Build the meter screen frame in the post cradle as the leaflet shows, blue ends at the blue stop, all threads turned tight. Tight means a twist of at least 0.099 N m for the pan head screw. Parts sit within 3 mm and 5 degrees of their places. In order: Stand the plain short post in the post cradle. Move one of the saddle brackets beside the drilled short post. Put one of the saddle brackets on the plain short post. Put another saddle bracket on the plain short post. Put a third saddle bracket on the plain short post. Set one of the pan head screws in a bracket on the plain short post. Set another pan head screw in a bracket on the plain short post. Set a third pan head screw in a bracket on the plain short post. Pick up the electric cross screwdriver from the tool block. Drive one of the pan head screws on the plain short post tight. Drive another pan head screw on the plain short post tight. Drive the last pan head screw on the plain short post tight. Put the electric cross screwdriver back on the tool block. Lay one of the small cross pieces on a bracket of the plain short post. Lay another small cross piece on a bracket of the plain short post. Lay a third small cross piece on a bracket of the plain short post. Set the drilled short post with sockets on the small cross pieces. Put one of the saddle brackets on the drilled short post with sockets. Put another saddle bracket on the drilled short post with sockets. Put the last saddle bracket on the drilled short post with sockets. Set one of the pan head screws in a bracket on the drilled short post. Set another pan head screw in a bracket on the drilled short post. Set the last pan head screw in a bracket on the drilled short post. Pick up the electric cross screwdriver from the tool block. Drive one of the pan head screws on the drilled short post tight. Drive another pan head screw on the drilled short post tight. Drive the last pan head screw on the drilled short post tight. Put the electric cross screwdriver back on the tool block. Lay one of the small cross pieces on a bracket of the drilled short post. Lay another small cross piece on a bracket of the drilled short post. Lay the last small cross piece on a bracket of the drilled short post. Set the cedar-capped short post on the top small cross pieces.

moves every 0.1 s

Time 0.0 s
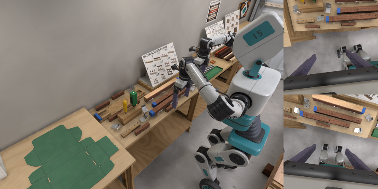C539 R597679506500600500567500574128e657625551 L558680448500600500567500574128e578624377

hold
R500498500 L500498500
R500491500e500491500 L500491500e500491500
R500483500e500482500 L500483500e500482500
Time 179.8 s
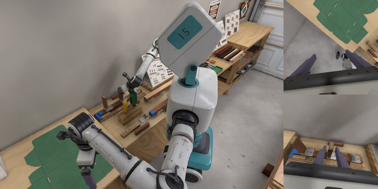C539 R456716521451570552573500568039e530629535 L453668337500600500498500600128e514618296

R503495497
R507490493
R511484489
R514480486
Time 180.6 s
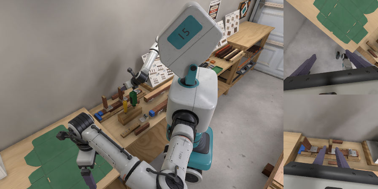C539 R465704513450572548575509565039e535623538 L453668337500600500498500600128e514618296

R502497519475515509500
R501499526470518510500
R500501531468520509500
R499502532468521508500e549517520
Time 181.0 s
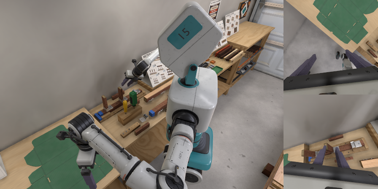C539 R466703524450582528585541532039e556630551 L453668337500600500498500600128e514618296

R499502532469521505500e541513513
R499501531471520503500e531512508
R499500528476516502500e523510505
R500500524482512501500
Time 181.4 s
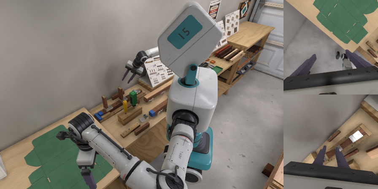C539 R466703537449586507585551486039e571635554 L453668337500600500498500600128e514618296

R501499517489508500500
R500499511495504499500
R500500506498501500500
hold
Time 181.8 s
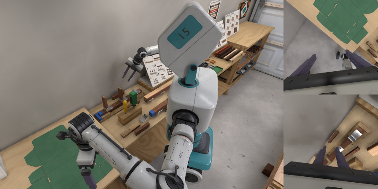C539 R466703542450587501583549474039e573636555 L453668337500600500498500600128e514618296

hold
hold
hold
R500504500e499503500 L500504500e501502500
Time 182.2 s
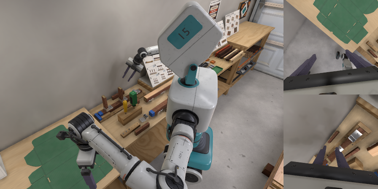C539 R466703543449586501583549474039e574636555 L453669337500600500498500600128e514618296

R500510500e499510500 L500511500e501509500
R500518500e499516500 L500518500e500517500
R500523500e499520500 L500523500e500523499
R500525500e499522500 L500524500e500524499
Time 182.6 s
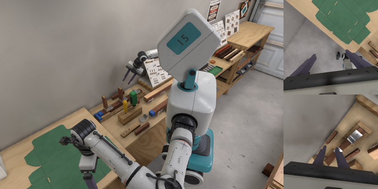C539 R466710543450586501583549474039e573642555 L453676337500600500498500600128e514624296

R500524500e499522500 L500523500e500522500
R500521501e500521500 L500521500e500521500
R500518501e500520500 L500519500e500520500
R500519500e500520500 L500520500e500520500
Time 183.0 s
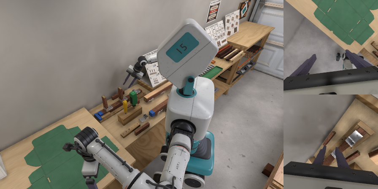C539 R466720543450586501583549474039e573652555 L453685337500600500498500600128e514634296

R500520500e499521500 L500521500e500520500
R500520500e499520500 L500520500e500520500
R500519500e499519500 L500519500e500519500
R500517500e499519500 L500517500e500518501
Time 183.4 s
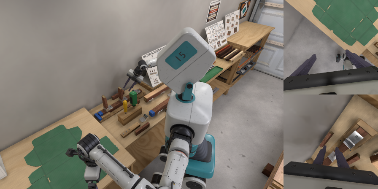C539 R466730543450586501583549474039e573661555 L453695337500600500498500600128e514642296

R500512500e500518500 L500512500e500515502
R500505500 L500505500
hold
hold
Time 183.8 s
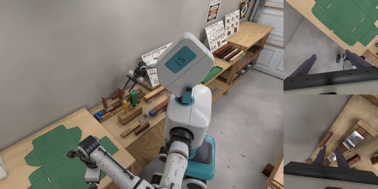C539 R466732543449586501583549474039e574665555 L453697337500600500498500600128e514646296

hold
hold
R501496502499501500500
R502490506498502500500
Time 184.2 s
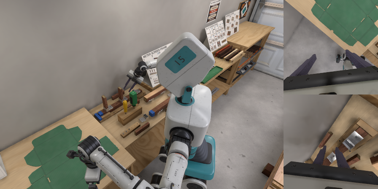C539 R466731543449586500583549473039e574665555 L453697337500600500498500600128e514646296

R503484513493506502500
R505482519486511504500
R507486525481514505500 L500500500
R507493526479515505500
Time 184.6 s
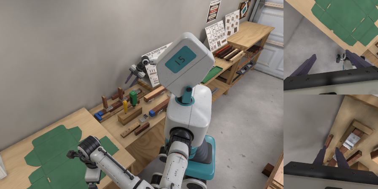C539 R469724552444582491573545449039e581667555 L453697337500600500498500600128e514646296

R503503520480514505500
R498511513484511503500
R492515506491506502500
R489515501497502501500
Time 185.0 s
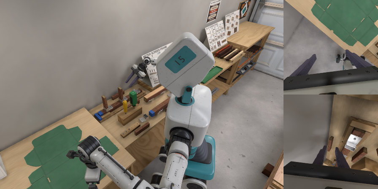C539 R468728557438577483564536432039e583670555 L453697337500600500498500600128e514646296

R491511498499501500500
R496506499
R499503500
hold
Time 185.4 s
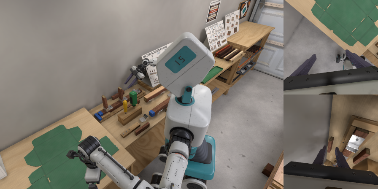C539 R465731557438577483563535431039e581670555 L453697337500600500498500600128e514646296

R499501499
hold
R500500500
hold
R500500500
R497503499
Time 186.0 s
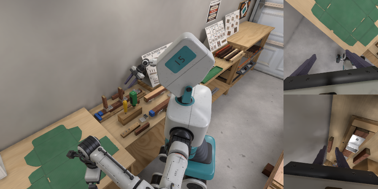C539 R465731557438577483563535431039e580670555 L453697337500600500498500600128e514646296

R493508498
R486516497
R480522495
R477527493
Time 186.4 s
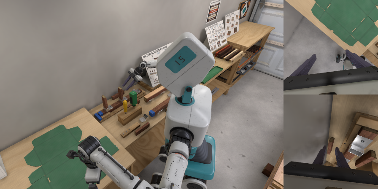C539 R459738555438577483563535431039e574671555 L453697337500600500498500600128e514646296

R478528493e473503496
R482523495
R486516497501499501500
R492510498
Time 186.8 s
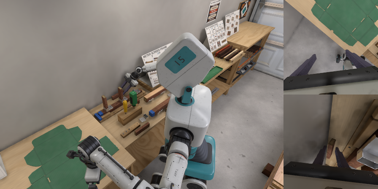C539 R451748553438577482564536432039e564673554 L453697337500600500498500600128e514646296

R496505499
R498502499
hold
hold
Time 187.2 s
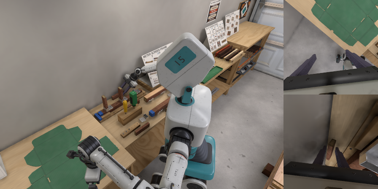C539 R450749553438577482564536432039e562674554 L453697337500600500498500600128e514646296

hold
R500500500500501500461
hold
R500500500500500500500
hold
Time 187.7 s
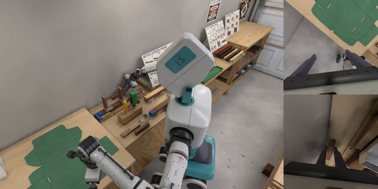C539 R450749553438577483563536432018e562674554 L453697337500600500498500600128e514646296

hold
hold
R499496500
R499491500
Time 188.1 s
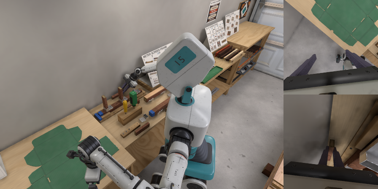C539 R450748553438577483563536432018e562674554 L453697337500600500498500600128e514646296

R501483500502499501500
R503475500507497501500
R505471500515492502500
R508472500525487504500
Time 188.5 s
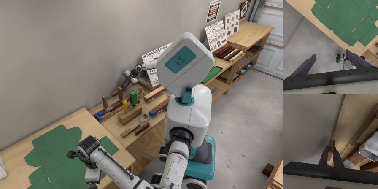C539 R451739553438577488567545440018e566669554 L453697337500600500498500600128e514646296

R512474500532484504500
R514475500535483502500
R515477500537483499500
R515477499537483497500e510491500
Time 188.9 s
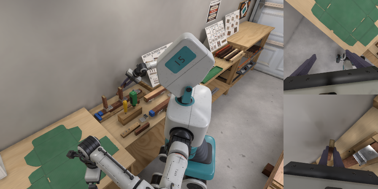C539 R457728552436576512575566489018e574665555 L453697337500600500498500600128e514646296

R517477499537483495500e507489499
R518477498537484493500
R520476498536485490500
R521475497536486488500
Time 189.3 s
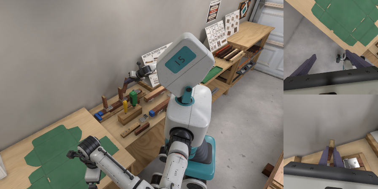C539 R466716551438567540577544546018e576661554 L453697337500600500498500600128e514646296

R523474496534487487500e496494498
R525474495532489486500
R527477494525492487500
R526480493516496491500
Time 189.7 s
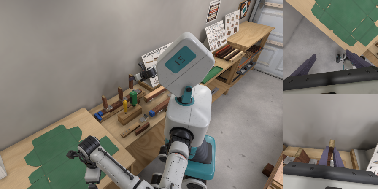C539 R476707549442559556573508568018e576658554 L453697337500600500498500600128e514646296

R523489494508499495500
R517502495
R510512497500500499500
R504517499
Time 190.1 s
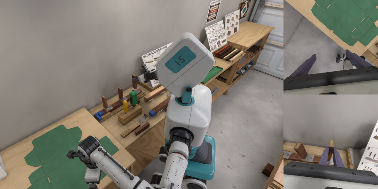C539 R483707546444557560573500569018e579659554 L453697337500600500498500600128e514646296

R501515499
R500509500
R500503500
R500501500
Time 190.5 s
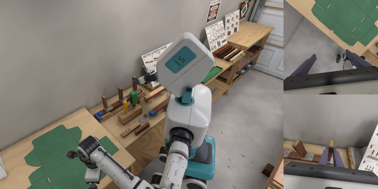C539 R484710546444557560573500569018e578660554 L453697337500600500498500600128e514646296

R500501500
hold
hold
hold
R500502500501500501500
